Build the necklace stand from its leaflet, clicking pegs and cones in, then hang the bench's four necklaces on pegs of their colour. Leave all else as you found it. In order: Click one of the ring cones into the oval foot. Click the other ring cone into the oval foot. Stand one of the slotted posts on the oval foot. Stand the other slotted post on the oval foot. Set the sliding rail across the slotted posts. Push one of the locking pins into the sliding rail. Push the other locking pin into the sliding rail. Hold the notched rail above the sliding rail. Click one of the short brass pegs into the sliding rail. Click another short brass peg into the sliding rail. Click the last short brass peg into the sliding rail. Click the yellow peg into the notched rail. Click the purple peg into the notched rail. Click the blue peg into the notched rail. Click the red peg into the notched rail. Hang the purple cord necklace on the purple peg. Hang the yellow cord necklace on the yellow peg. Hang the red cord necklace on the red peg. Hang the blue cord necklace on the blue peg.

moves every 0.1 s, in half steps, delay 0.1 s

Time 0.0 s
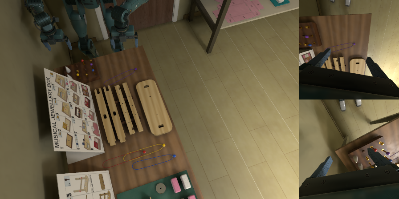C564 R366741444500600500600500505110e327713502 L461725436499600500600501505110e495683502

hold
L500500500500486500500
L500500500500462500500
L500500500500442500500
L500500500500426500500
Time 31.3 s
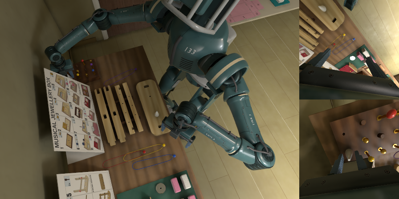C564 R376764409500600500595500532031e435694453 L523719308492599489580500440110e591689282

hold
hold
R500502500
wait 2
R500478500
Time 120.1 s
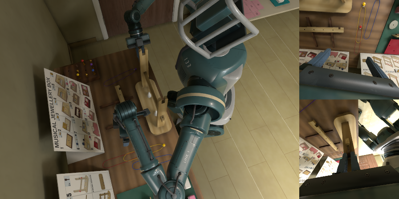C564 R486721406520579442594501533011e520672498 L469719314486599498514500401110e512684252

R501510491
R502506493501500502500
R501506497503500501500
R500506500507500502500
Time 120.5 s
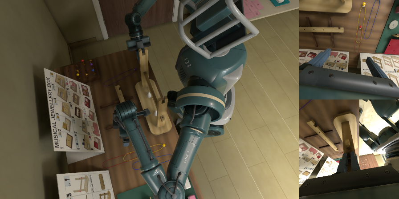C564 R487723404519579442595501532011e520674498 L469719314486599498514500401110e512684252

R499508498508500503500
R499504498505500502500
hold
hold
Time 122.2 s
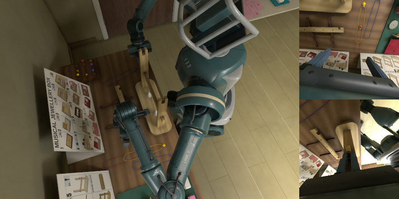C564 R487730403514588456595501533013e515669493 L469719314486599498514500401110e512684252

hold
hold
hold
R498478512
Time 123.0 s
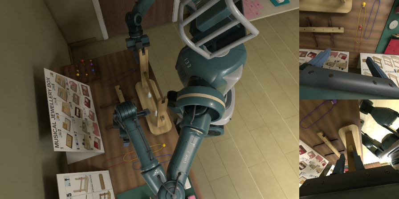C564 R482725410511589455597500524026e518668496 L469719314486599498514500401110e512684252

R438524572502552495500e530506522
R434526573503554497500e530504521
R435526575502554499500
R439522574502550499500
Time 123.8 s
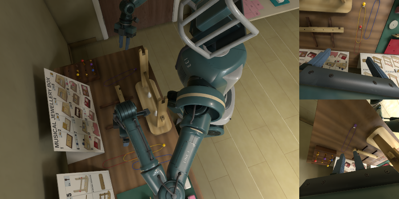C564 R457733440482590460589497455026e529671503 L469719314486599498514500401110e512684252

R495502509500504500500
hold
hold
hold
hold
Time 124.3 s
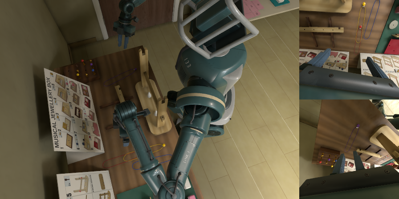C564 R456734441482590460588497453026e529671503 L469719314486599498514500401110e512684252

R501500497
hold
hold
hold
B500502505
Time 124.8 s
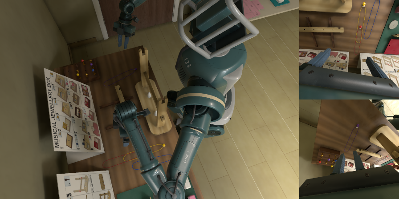C564 R456734441482590460588497453026e529671503 L469719314486599498514500401110e512684252

B502508518
B504515535
B506521550
B507525559
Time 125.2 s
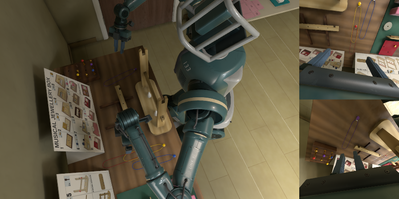C564 R448734425486590458592497462026e515671494 L473719300487599497524500403110e522684242

B507525559
B506521551
B504515537
B502507519
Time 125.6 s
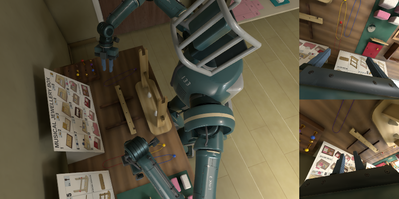C564 R439734399492590457597497475026e496671479 L481719279487599495537500407110e536684230

hold
hold
hold
hold
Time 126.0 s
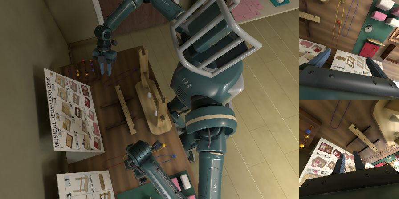C564 R438734396493590457597497477026e492671475 L483719277487599495539500408110e540684227

R482504514
R463508532500504500500
R445516545500514500500
R433522553500524500500
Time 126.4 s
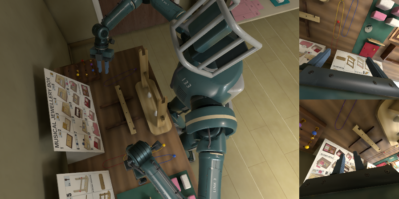C564 R430736402491590457596497473026e491673475 L483719277487599495539500408110e540684228

R423528556501536502500
R418528560500548504500e493502494
R418528560500554504500
R418526560501556502500
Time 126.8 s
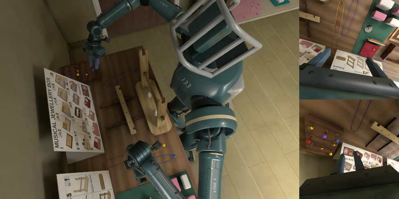C564 R413742415476589462582498443026e490675473 L483719277487599495539500408110e540684227

R418530558501558502500
R417532557500558504500
R422534552500554504500
R429534548501548502500
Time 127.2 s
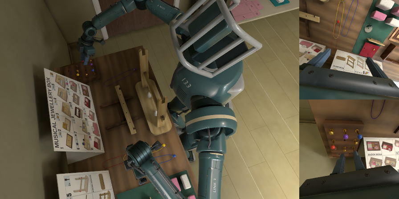C564 R396748427461589476552499414026e484678468 L483719277487599495539500408110e540684227

R443528535501538502500e469510461
R460520524501528502500
R479508513501516502500
hold
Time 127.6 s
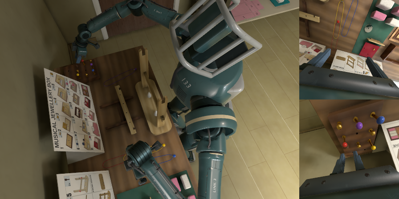C564 R387753433456588485533500405026e480680462 L483719277487599495539500408110e540684227

hold
hold
R496522500
R492544501
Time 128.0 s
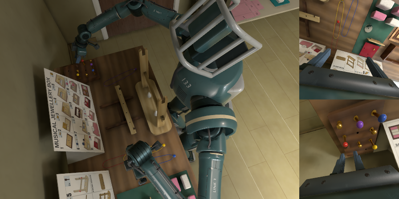C564 R386754433455588485532500405026e479681461 L483719277487599495539500408110e540684227

R489550500
R487542499
R485536495
R488530496
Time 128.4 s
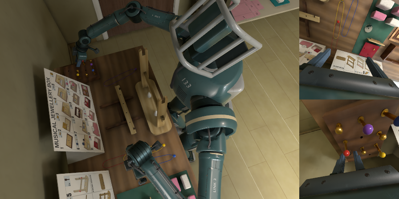C564 R384763433456588485532500405026e477687457 L483719277487599495539500408110e540684227

R492516497
hold
hold
R500500500500500500474
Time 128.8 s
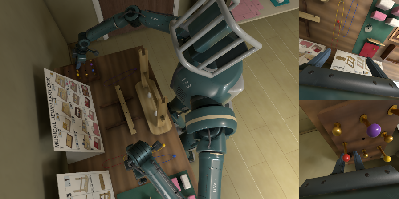C564 R382766432456588485532500405026e476690454 L483719277487599495539500408110e540684227

hold
hold
hold
hold
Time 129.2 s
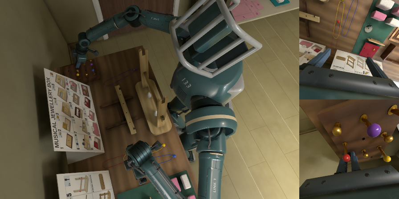C564 R382766432456588485532500405011e476690454 L483719277487599495539500408110e540684227

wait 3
R498500501
hold
R498500501
hold
hold
R501478502
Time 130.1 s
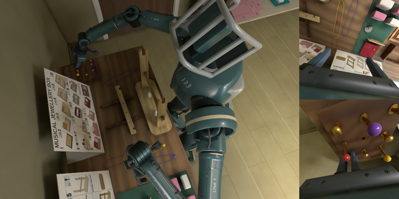C564 R382766432456588485532500405011e476691454 L483719277487599495539500408110e540684227

R501456502
R500444500e505460513
R500442494
R504434473501506497500
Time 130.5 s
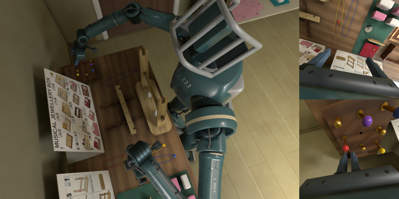C564 R382759432455588485532500405011e476686456 L483719277487599495539500408110e540684227

R508428450500510496500
R510422434500512496500
R511420429502514493500
R509420430502516493500e488442459
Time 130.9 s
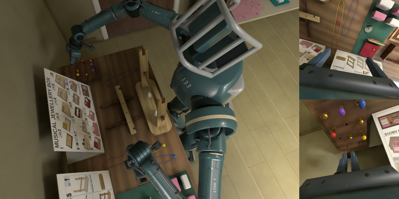C564 R384741421457589489524500403011e475672453 L483719277487599495539500408110e540684227

R509420430500518496500
R510418432500522500500
R508416432501526502500
R508416434501528504500
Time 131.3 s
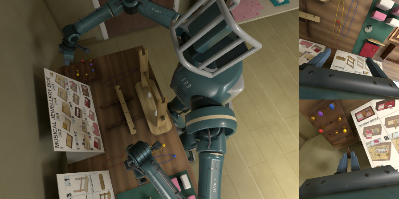C564 R386723406457590496509500400011e474660444 L483719277487599495539500408110e540684227

R508416434500530506500e501446444
R510416434498534507500e504448438
R511416435497538510500e507452435
R512418433494542513500e509456430
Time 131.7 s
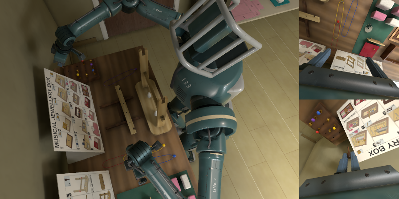C564 R388704391453588507485499401011e474649431 L483718277487599495539500408110e540684227

R514420432493546514500e511462425
R517426433491550514500e513468419
R521436438491552514500
R522454448491550514500
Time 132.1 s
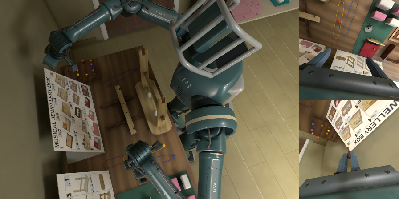C564 R391689379449584518456492411011e476643418 L483719277487599495539500408110e540684227

R519470460492544512500
R509486479496526506500
hold
hold
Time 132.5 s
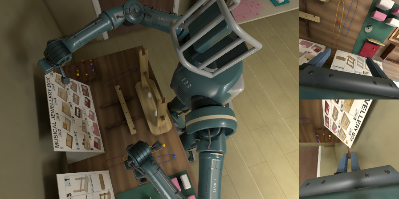C564 R395682370449581529432483429011e478643404 L483719277487599495539500408110e540684227

R501500502
hold
hold
B497502499
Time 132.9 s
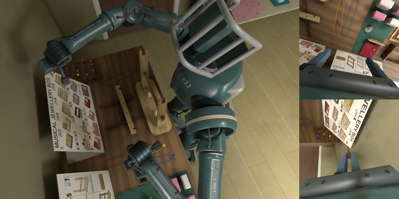C564 R395682370449581529432483429011e478642405 L483719277487599495539500408110e540684227

B492505497
B486510495
B480514493
B475518492
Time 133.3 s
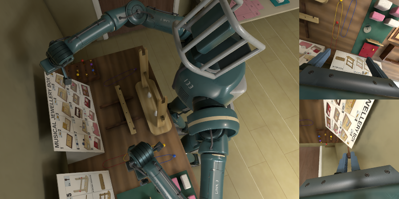C564 R399682369450581529431483429011e485642402 L486719275487599495538500408110e544684224

B470522490
B466525488
B462528487
B458531486
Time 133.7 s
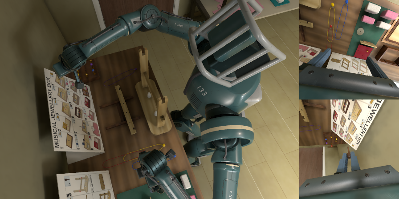C564 R411682366450581531429483431011e496642397 L496719269487599495536500407110e551684218

B454533484
B452535483
B450537483
B448538482
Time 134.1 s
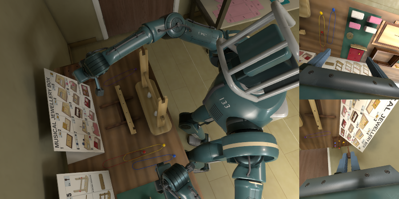C564 R435682358452581533426483435011e524642384 L514719258487599496531500405110e568684201

B447539482
B448539482
B448539482
B448538482
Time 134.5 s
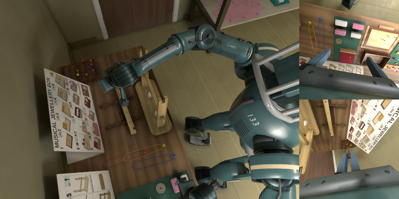C564 R456682350454581536423483439011e543642373 L530718246487599496526500403110e579684189

R500500500 B450537482
B452535483
B455533485
B458530486
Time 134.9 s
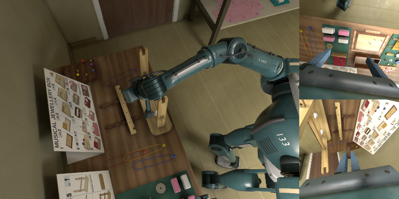C564 R480682339456581538419483444011e572642355 L548719231487599497520500402110e596684169

B462528487
B466525488
B471522490
B476518492
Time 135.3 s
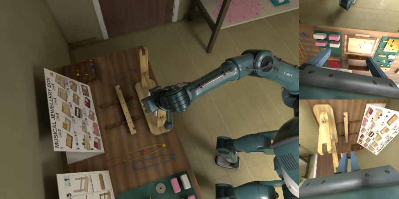C564 R495682332457581540417483446011e584642347 L559719221486599498517500401110e603684160

B481513493
B486509495
B492506497
hold
